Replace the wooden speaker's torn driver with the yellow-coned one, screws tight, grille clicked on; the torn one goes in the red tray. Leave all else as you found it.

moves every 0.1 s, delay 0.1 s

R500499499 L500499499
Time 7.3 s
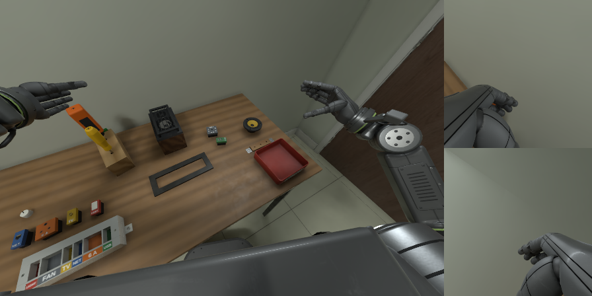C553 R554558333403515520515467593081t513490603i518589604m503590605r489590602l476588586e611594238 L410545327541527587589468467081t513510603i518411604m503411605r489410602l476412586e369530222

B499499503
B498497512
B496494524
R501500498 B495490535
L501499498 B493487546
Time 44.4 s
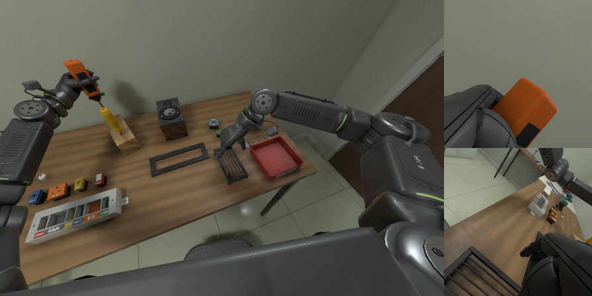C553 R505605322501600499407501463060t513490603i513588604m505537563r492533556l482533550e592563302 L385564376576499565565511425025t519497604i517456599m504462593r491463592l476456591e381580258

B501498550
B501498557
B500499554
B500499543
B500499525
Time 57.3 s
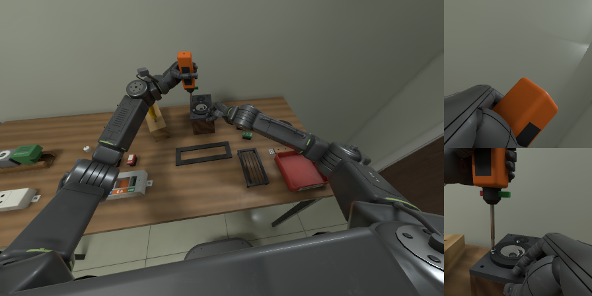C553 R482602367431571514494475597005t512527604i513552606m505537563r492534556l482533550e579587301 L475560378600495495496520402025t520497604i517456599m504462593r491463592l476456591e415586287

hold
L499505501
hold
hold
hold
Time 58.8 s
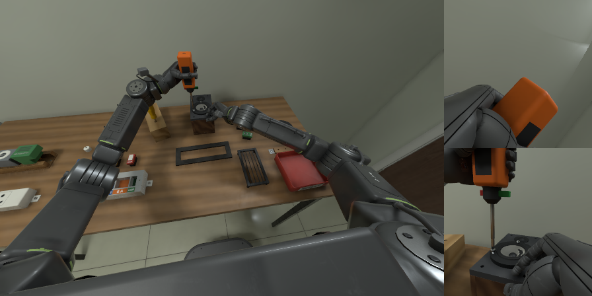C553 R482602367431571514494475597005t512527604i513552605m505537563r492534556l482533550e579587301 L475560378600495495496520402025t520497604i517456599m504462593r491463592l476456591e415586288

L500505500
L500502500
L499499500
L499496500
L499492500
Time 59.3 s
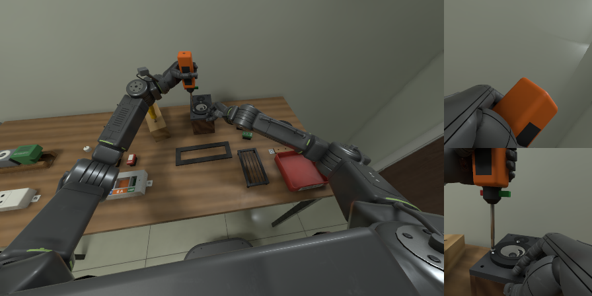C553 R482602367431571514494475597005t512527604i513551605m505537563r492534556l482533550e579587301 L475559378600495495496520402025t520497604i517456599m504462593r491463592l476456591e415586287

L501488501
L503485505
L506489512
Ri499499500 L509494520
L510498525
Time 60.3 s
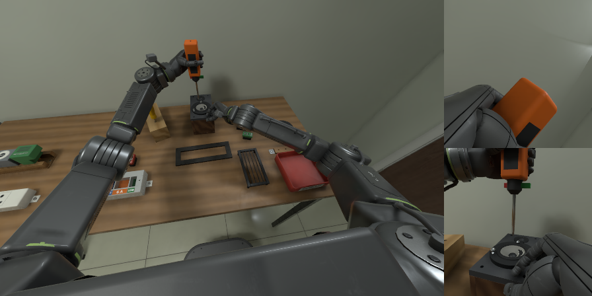C553 R483602366431571514494475597005t512527604i513551605m505537563r492534556l482533550e579587300 L480555392600494495496520402025t520497604i517456599m504462593r491463592l476457590e431571298

hold
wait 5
Ri498500500
L500499498
hold
hold
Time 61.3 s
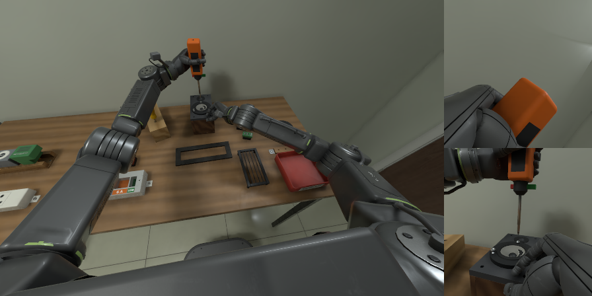C553 R483602366431571514494475597005t512527604i513551605m505537563r492534556l482533550e579587300 L481555393600494495496520402025t520497604i517456599m504462593r491463592l476457590e432570299

hold
L499504498
L498508498501500500500
Ri498501500 L498511498
L500511498
L500511498
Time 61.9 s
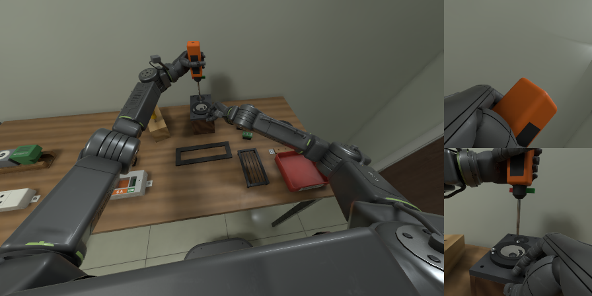C553 R483602366431571514494475597005t512527604i513551605m505537563r492534556l482533550e579587300 L481558393600494495497520402025t520497604i517456599m504462593r491463592l476457590e433571299

L500511499
L500508499
hold
hold
hold
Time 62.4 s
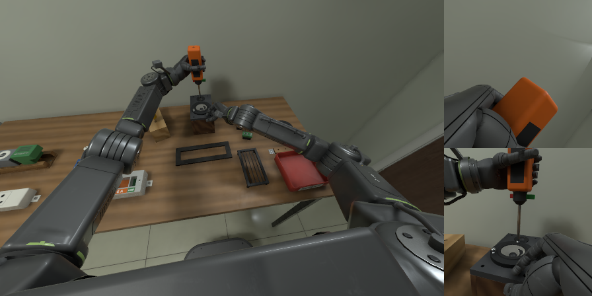C553 R482603367431571514494475597005t512527604i513553605m505537563r492534556l482533550e579587301 L481560393600494495496521402026t520497604i517456599m504462593r491463592l476456591e434571299

Ri499499500
L499505500
hold
Ri499499500
hold
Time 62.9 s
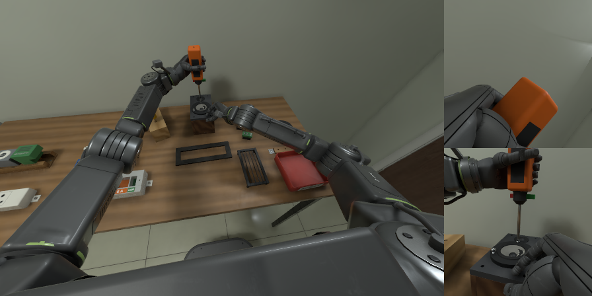C553 R482602367431571514494475597005t512527604i513552606m505537563r492534556l482533550e579587301 L481560393600495495496521402026t520497604i517456599m504462593r491463592l476456591e434571300

Ri499499500
hold
hold
L499505500
hold
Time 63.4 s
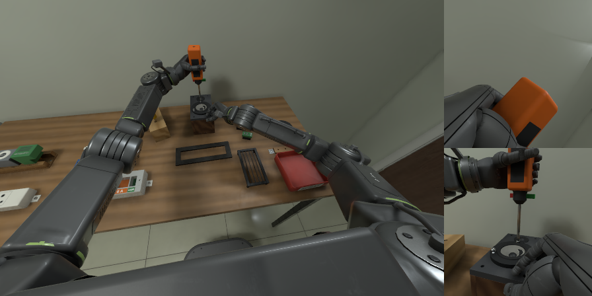C553 R482602367431571514494475597005t512527604i513552606m505537563r492534556l482533550e579587301 L481560393600495495496521402026t520497604i517456599m504462593r491463592l476456591e434570300

hold
Ri499499499
hold
L499504500
Ri499498500
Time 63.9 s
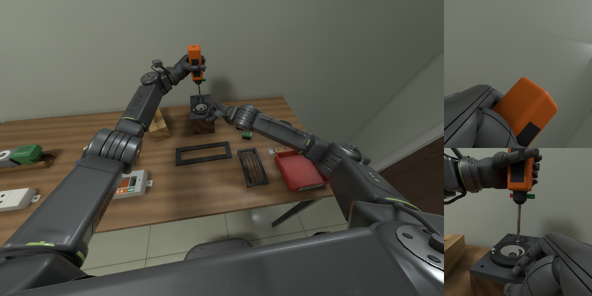C553 R482602367431571514494475597005t512527604i513552605m505537563r492534556l482533550e579587301 L481560393600495495496521402026t520497604i517456599m504462593r491463592l476456591e434571299

hold
hold
hold
hold
L499504500
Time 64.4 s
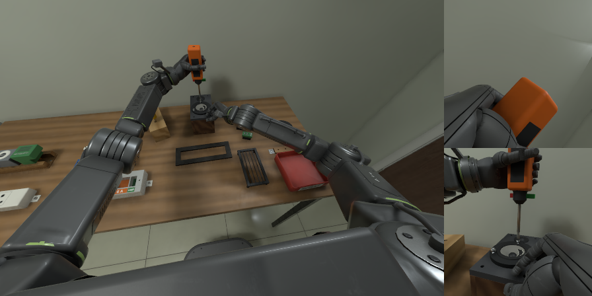C553 R482602367431571514494475597005t512527604i513552606m505537563r492534556l482533550e579587301 L481560393600494495496521402026t520497604i517456599m504462593r491463592l476456591e434571299

hold
hold
L499504499
hold
hold
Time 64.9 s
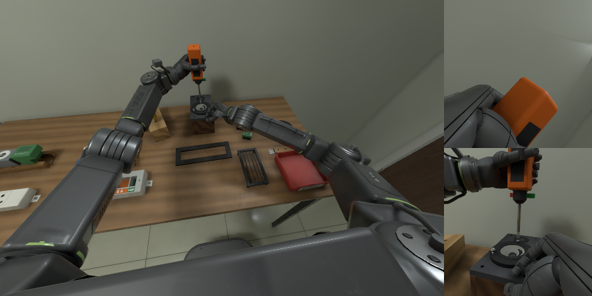C553 R482602367431571514494475597005t512527604i513552606m505537563r492534556l482533550e579587301 L481560393600495495496521402026t520497604i517456599m504462593r491463592l476456591e434571299

hold
hold
hold
Ri499499499
hold
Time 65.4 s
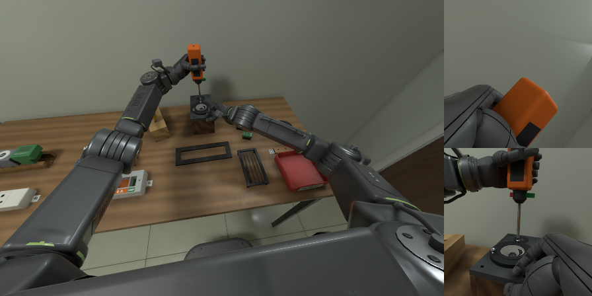C553 R482602367431571514494475597005t512527604i513552606m505537563r492534556l482533550e579587301 L481559393600494495496521402026t520497604i517456599m504462593r491463592l476456591e434571299

hold
L499505500
hold
hold
hold
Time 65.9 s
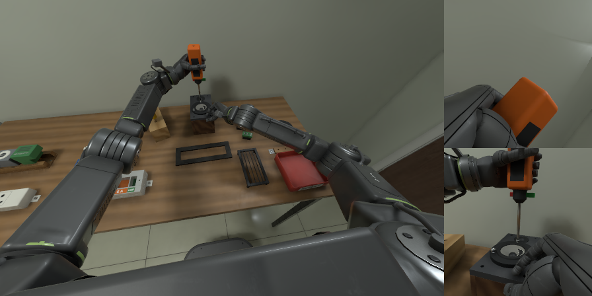C553 R482602367431571514494475597005t512527604i513552605m505537563r492534556l482533550e579587301 L481559393600494495496521402026t520497604i517456599m504462593r491463592l476456591e434571299

hold
Ri499498500
hold
hold
hold
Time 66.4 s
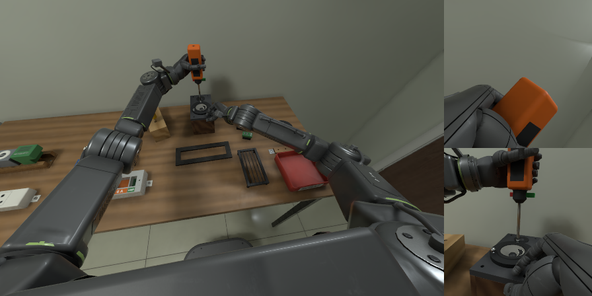C553 R482602367431571514494475597005t512527604i513552605m505537563r492534556l482533550e579587301 L481559393600494495496521402026t520497604i517456599m504462593r491463592l476456591e434571299

hold
Ri499498499
L499502500
L499499500
L499496500
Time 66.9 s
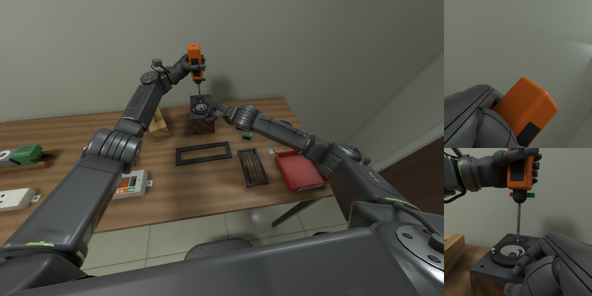C553 R482602367431571514494475597005t512527604i513552605m505537563r492534556l482533550e579587301 L481559393600494495496521402026t520497604i517456599m504462593r491463592l476456591e434571299

R500503500i499498500 L500492499
R501493500 L502488496
R504482502499499499500 L504486492e489506496
R515472514500496499500 L509490486e485515491
R527468526500493500500i499501500 L513494479e482520489
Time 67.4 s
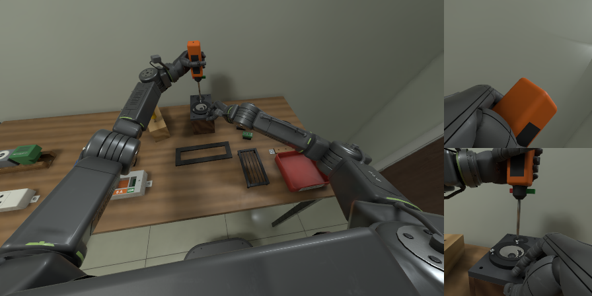C553 R483601366432572513494476597004t512527604i513550605m505537563r492534556l482533550e580585300 L481556392600494495496520402026t520497604i517456599m504462593r491463592l476457590e432571298

R532471537500491500500i500502500 L516497475
R528478542500490500500 L518499474
R512489545500490500500 L518500475
R495501546500490501500 L516500476
R477513546501489500500 L510499482
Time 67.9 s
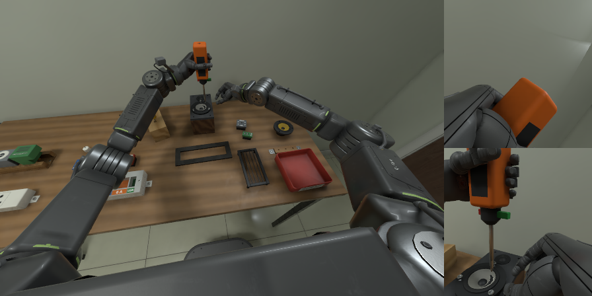C553 R493591383431572503480477595005t512527604i513551605m505537563r492534556l482533550e579570307 L488555383600494496497520402026t520497604i517456599m504462593r491463591l476457590e423582292

R467521543501490500500
R471518529501493500500
R482512513 L500499498
R493505501500499500500
hold
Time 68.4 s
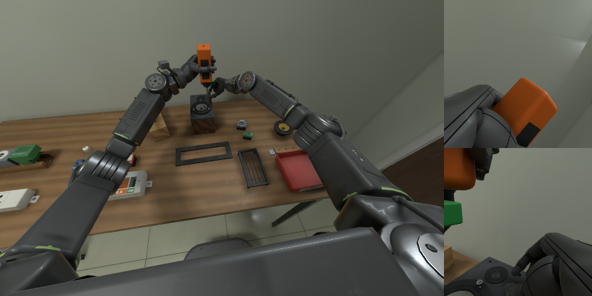C553 R484597397431572495469477592005t512527604i513552605m505537563r492534556l482533550e560572312 L491555379600494495497520402026t520497604i517456599m504462593r491463591l476457590e423583290

hold
hold
hold
hold
R499499497
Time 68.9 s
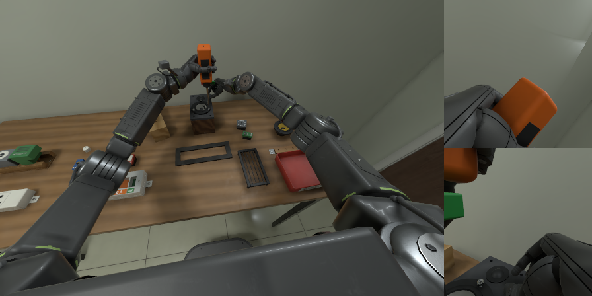C553 R484597397431572495469477592005t512527604i513552605m505537563r492534556l482533550e559572313 L491555380600494495496521402026t520497604i517456599m504462593r491463591l476457590e423583291

hold
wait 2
R500507498
R500514497
R500518497
R500516497
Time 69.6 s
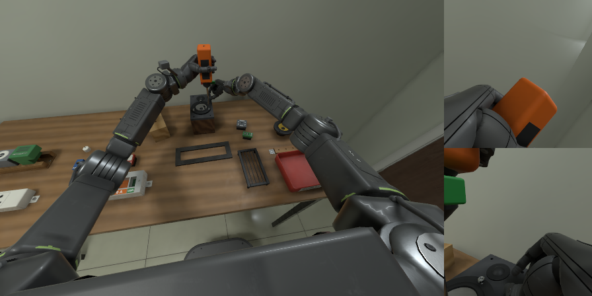C553 R483599397431572495469477592005t512527604i513552605m505537563r492534556l482533550e559573313 L491555380600494495496521402026t520497604i517456599m504462593r491463591l476457590e422583291

R500511498
hold
Rt494494502 L499503500
Rt492493502 L500507500
Rt490492502 L500510500501500500500
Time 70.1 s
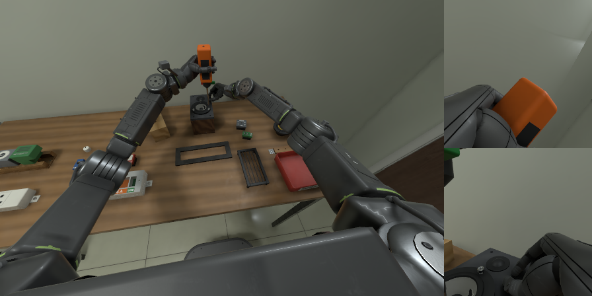C553 R483602397431572495469476592000t519532603i513552605m505537563r492534556l482533550e557575313 L491556380600494495496521402026t520497604i517456599m504462593r491463591l476457590e423584291

Rt489491502 L500511500
Rt487490502 L499512499
Rt486489502 L499511499
Rt485488502 L499508499
Rt484487502
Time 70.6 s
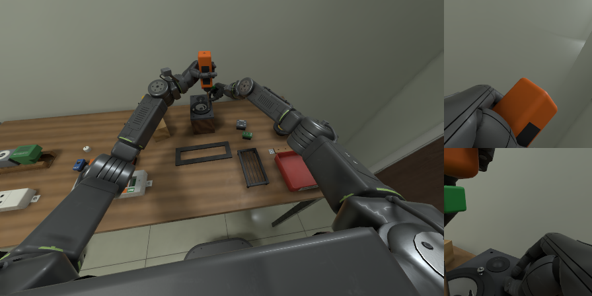C553 R483602397430572495469476592000t517532603i513552605m505537563r492534556l482533550e557575313 L491560380600494495496522403026t520497604i517456599m504462593r491463591l476457590e424586291

Rt484486502
Rt484485502
Rt483484501
Rt483483501 L499504502
Rt482483500
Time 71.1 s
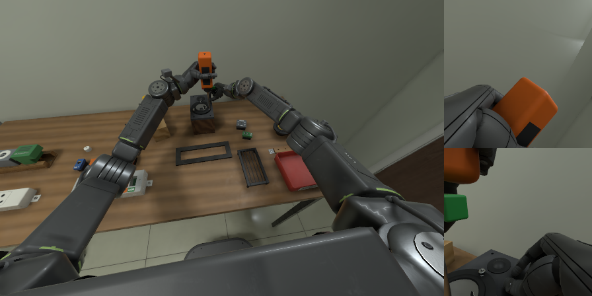C553 R483602398430572496469476592000t516532604i513552605m505537563r492534556l482533550e557575314 L491560380600494495496522403026t520497604i517456599m504462593r491463592l476456590e425586291

Rt482482500
Rt481481500
Rt481480500
Rt480480500 L500504501499500500500
Rt480479500
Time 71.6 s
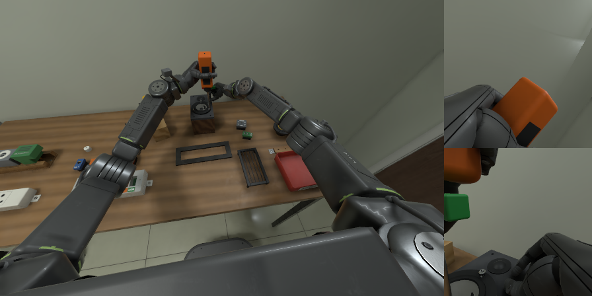C553 R483601398430572496470476592001t515531603i513552605m505537563r492534556l482533550e557575314 L491560380600494495496522403026t520497604i517456599m504462593r491463592l476457590e425586291

Rt480478499 L499504501
Rt480478499 L499504501
Rt479477499
hold
Rt479476499
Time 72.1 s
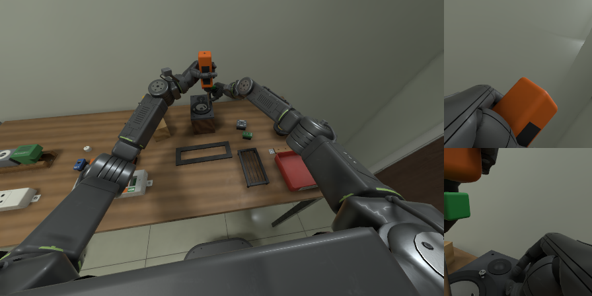C553 R483601398430571496470476592002t514530603i513552605m505537563r492534556l482533550e557575314 L491560380600494495496522403026t520497604i517456599m504462593r491463592l476456590e425586291

Rt479476499 L500504501
Rt478476499
L500504501
hold
hold
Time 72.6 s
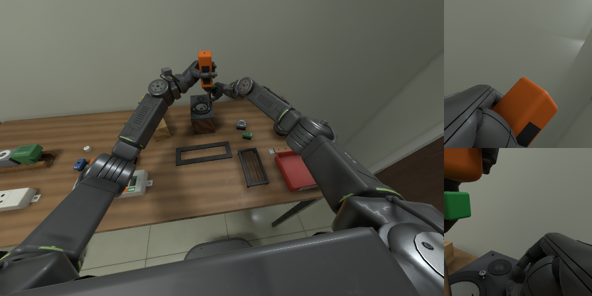C553 R483601398430571496470476592002t513530603i513552605m505537563r492534556l482533550e557575314 L491560380600494495496522403026t520497604i517456599m504462593r491463592l476457590e425586291

Rt479477499
L500504501
hold
Rt480478500
L499504501
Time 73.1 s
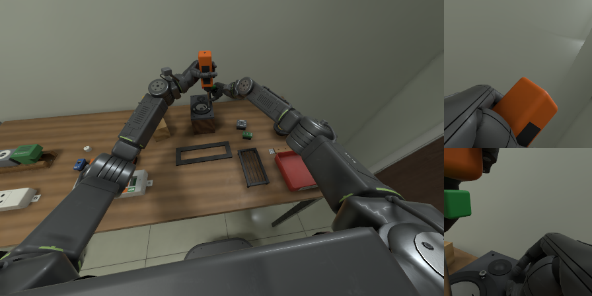C553 R483601398430571496470476592002t513530603i513552605m505537563r492534556l482533550e557575314 L491560380600494495496522403026t520497604i517456599m504462593r491463592l476457590e425586292

hold
Rt481478500
L500504501
hold
Rt482477500
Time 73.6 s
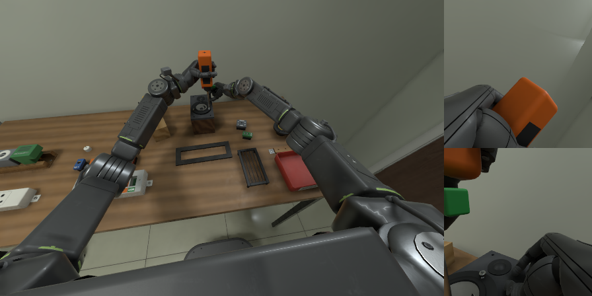C553 R483601398430571496470476592002t514530603i513552605m505537563r492534556l482533550e557575314 L491559380600494495496522403026t520497604i517456599m504462593r491463592l476456590e425585291

hold
hold
Rt482476500
hold
hold
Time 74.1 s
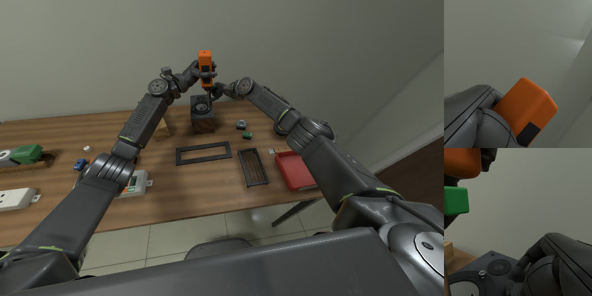C553 R483601398430571496470476592002t514530603i513552605m505537563r492534556l482533550e557575314 L491559380600494495496522403026t520497604i517456599m504462593r491463592l476457590e425585292

hold
Rt483476500
Rt483475500
hold
hold
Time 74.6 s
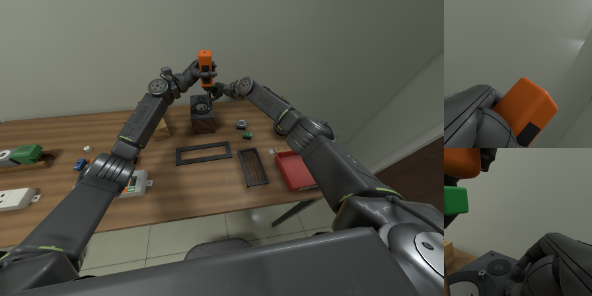C553 R483601398430571496470476592002t514530604i513552605m505537563r492534556l482533550e557575314 L491559380600494495496522403026t520497604i517456599m504462593r491463592l476457590e425585291

hold
hold
Rt483474500
hold
L500503501
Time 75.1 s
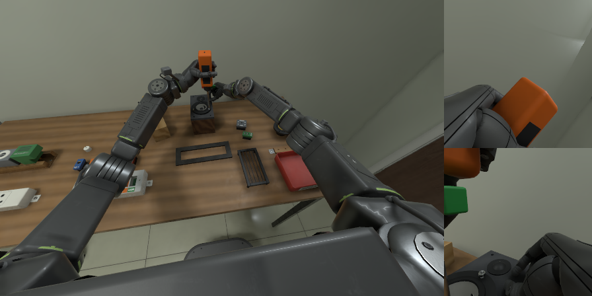C553 R483601398430571496470476592002t514529604i513552605m505537563r492534556l482533550e557575314 L491559380600494495496522403026t520497604i517456599m504462593r491463592l476457590e425585291

L500500501
L500497501
Rt483474500 L499494500
L500490499
L500486499
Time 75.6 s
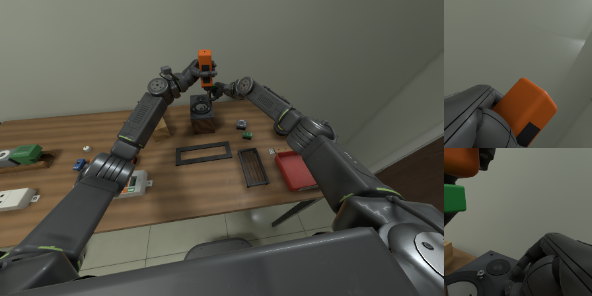C553 R483601398430571496470476592003t516529604i513552605m505537563r492534556l482533550e557575313 L491558380600494495496521402026t520497604i517456599m504462592r491463591l476457590e424585291

Rt483474499 L500488499
Rt483474499
Rt482473499
Rt482474500
Rt482475500
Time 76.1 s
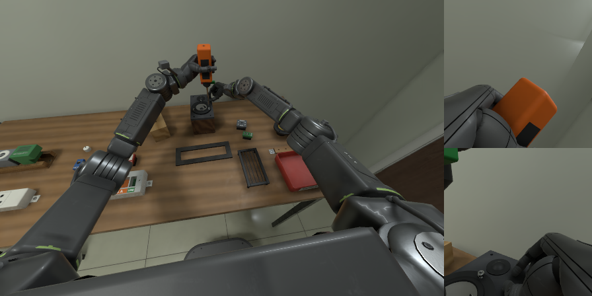C553 R483601397430572496470476592004t515528603i513552605m505537563r492534556l482533550e557575313 L491555380600494495496521402026t520497604i517456599m504462592r491463591l476457590e423583291

hold
Rt482476500
Rt483477500
L502499500
Rt483478501 L502499501
Rt483479501
L501500500
Rt483480501
Rt482480501
hold
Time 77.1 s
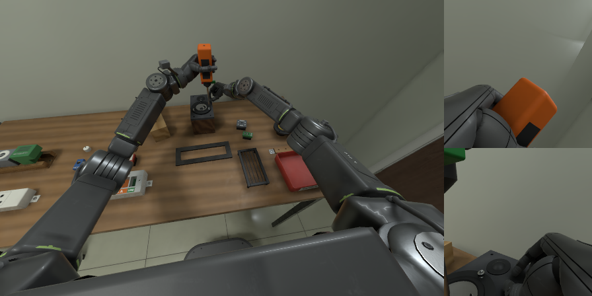C553 R483601397430572496470476592003t515529603i513552605m505537563r492534556l482533550e557575313 L491555380600494495496521402026t520497604i517456599m504462592r491463591l476457590e424583292

R502506497t482481501 L499496498
R504498498 L495487494e488493500
R506489498 L487481487e476493495
R508478498 L474483473e462499485
R506467497 L464490461e452506474
R498455497t501500500 L457495454e449509466
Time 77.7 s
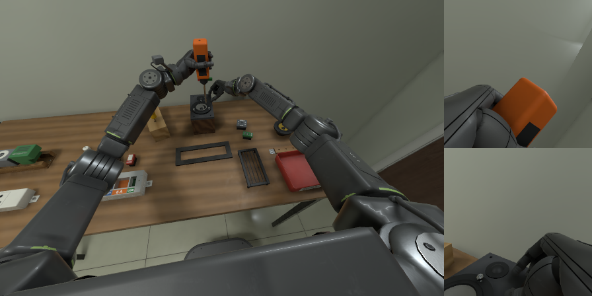C553 R485597397431572495469477592018t501514605i513552605m505537563r492534556l482533550e561572312 L486550374600494495497521402026t520497604i517456599m504462592r491463591l476457590e412582286

R493453497t511512500 L460497456e457508467
R493467497t513514500 L473498470e474505478
Rt509511499 Le490502490
hold
hold
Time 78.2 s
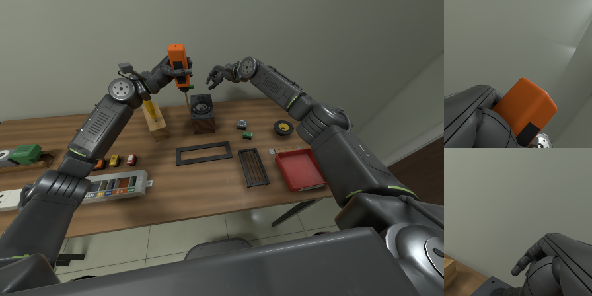C553 R483584397431572495469477592006t512525604i513552605m505537563r492534556l482533550e562566315 L474549362600494495497521402026t520497604i517456599m504462592r491463591l476457590e401585278

hold
hold
hold
L500498498
R501499498 L500498498
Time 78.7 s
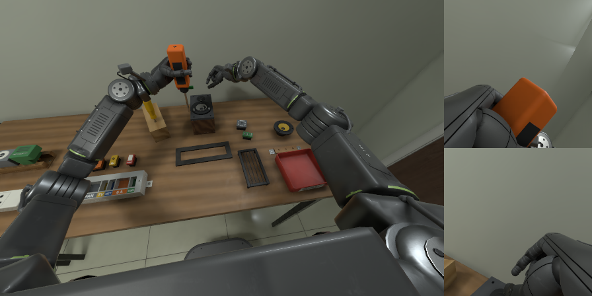C553 R483584396431572495469477592005t512527604i513552605m505537563r492534556l482533550e561566314 L473550362600494495496521402026t520497604i517456599m504462592r491463591l476457590e400585278

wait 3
L500499498 B500502500
B500511500
R500499498 B501526500
B501540500
B501551500
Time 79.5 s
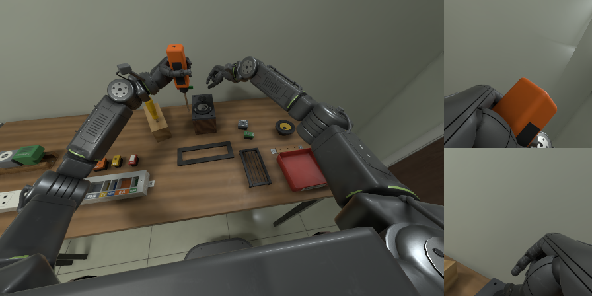C553 R483584396430572495469477592005t512527604i513552605m505537563r492534556l482533550e556566314 L473549362600494495496521402026t520497604i517456599m504462592r491463591l476457590e395585277

B501558501
B501560501
B501556500
B501549500
B501538500
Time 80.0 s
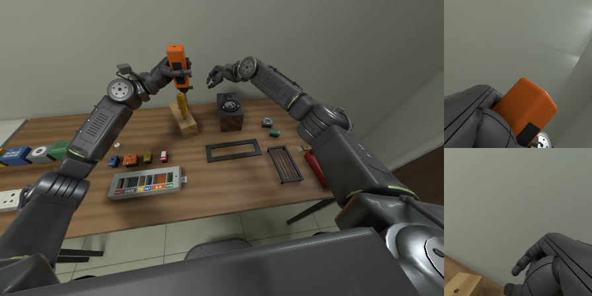C553 R484584396431572495469477592005t512527604i513552605m505537563r492534556l482533550e560566314 L473550362600494495496521402026t520497604i517456599m504462592r491463591l476457590e399585277

B501524500
B500510500
hold
hold
hold
